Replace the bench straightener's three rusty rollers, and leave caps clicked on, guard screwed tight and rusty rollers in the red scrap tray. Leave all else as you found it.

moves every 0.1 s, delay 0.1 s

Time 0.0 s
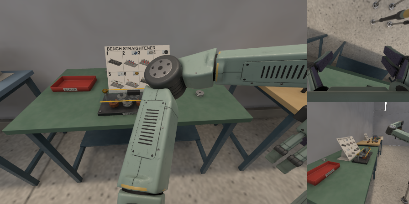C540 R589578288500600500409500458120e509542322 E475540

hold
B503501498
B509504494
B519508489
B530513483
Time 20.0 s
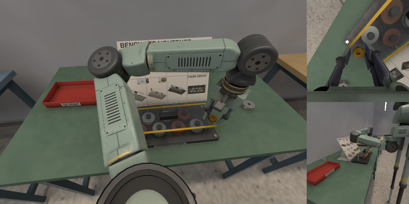C549 R557596314500600500435500576038e469552327 E493549

R500500500500536500500
R500501500500511500500
R500500499500478500500
R500500499500455500500
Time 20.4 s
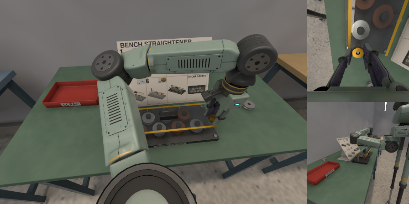C549 R556596314500600500477500597029e469555328 E493549

R500500499500443500500e494472489
R500500499500440500500
R500500499500441500500
R500500499500441500500e499487494
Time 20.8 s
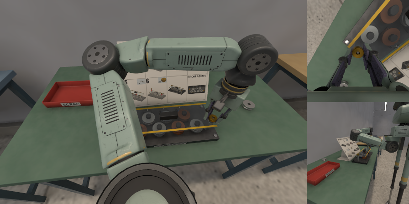C549 R557596314500600500421500562028e467546325 E493549

R500500499500440500500e500500500
R500499499499441500500e500501500
R500499499500441500500e500502501
R500499499500440500500e499496498
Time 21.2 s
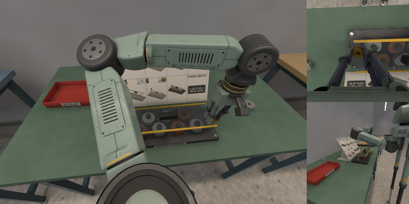C549 R557596314500600500401500483028e467543323 E493549

R500499499500440500500e499499500
R500499498500441500500e499497499
R500499498500442499500e499501500
R500499498500440499500e499501500
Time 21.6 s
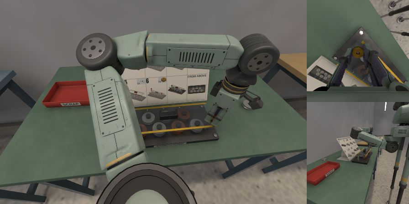C549 R557596314500600500456500410028e467542323 E493549

R499499498500441500500e499499499
R500499498500440500500e500502501
R500499498500442500500e499500500
R500499498500441500500e500499500
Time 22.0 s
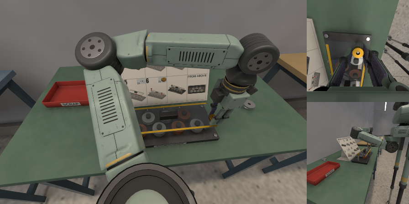C549 R557596314500600500527500404028e467542323 E493549

R500499498500440500500e500501501
R500499498500441500500e500500500
R500499498500440500500e500502501
R500499498500440500500e500499500
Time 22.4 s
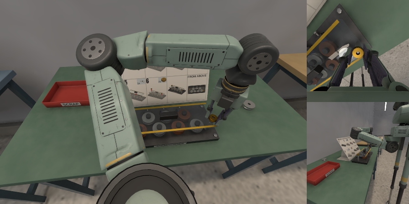C549 R557596314500600500589500454028e467543323 E493549

R500499498500441500500e501500501
R500499498500440500500e501502501
R500499498500441500500e500499499
R501499498500445500500
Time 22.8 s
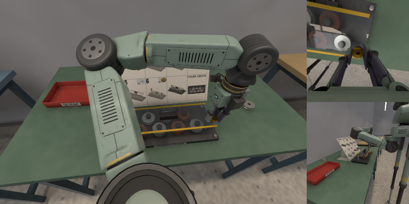C549 R556596314500600500593500536028e467543323 E493549

R501499498500464500500
hold
hold
hold
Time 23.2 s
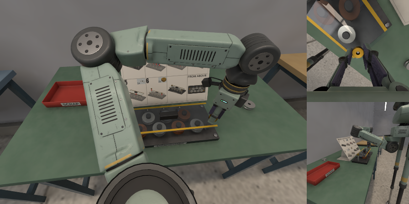C549 R556595314499600500562500578028e467538321 E493549

R500500500500500500500
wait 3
R500500499500501500510
R501500498500505499500
R501500498500524499500
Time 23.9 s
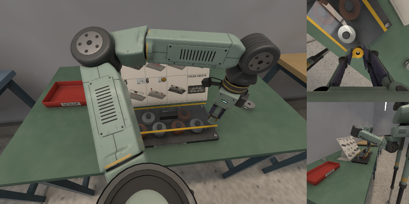C549 R556596314499600500563500578029e467538321 E493549

R500500500500545500500
R500500501500557501500e505529514
R500500500500558501500
R500500500500559500500
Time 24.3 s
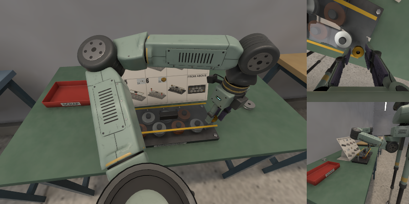C549 R556595314500600500593500536038e467546324 E493549

R500500500500560500500e502510504
R500501500500559500500e500498499
R500500500500558501500e500498500
R500500500500558500500e500500500
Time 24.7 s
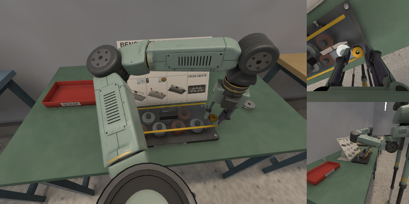C549 R556595314500600500585500447038e469551327 E493549

R500500500500560500500e501503501
R500500500500559500500e500500500
R500500500500558500500e501502501
R500500500500558500500e499497499
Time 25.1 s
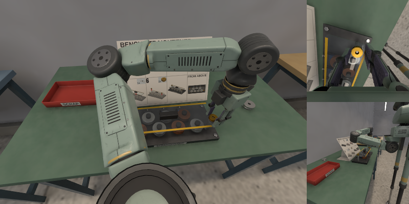C549 R557595314500600500527500404038e469552327 E493549

R500500500500560500500e501503501
R500500500500560500500e500498499
R500500500500559500500e500500500
R500500500500558500500e499497499
